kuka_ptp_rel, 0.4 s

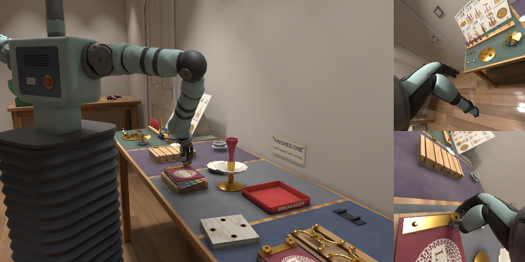R joints 1 92 -57 124 -1 -33 101, 265 -383 868, 0 1 -100, 99 14 0, 17, tips 15 24 105, 17 55 105, 4 52 105. L joints -67 106 56 121 85 -47 55, 377 414 1104, 0 0 -100, -100 0 0, 81, tips 13 10 103, 18 -89 104, 3 -90 105. Torso joints 357. Base. Camera -794 -1026 1289, 85 48 -23, 49 -87 0

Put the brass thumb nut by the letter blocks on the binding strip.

R: PTP_REL {A1 -2.77, A2 -14.81, A3 9.48, A4 5.43, A5 29.87, A6 -52.02, A7 33.21}
R: GRIP(2.3)
R: SET_middle({middle_x 0.3, middle_y 1.1, middle_z 0.9})
L: PTP_REL {A1 0.07, A2 -0.07, A3 0.10, A4 0.03, A5 0.16, A6 -0.16, A7 -0.06}
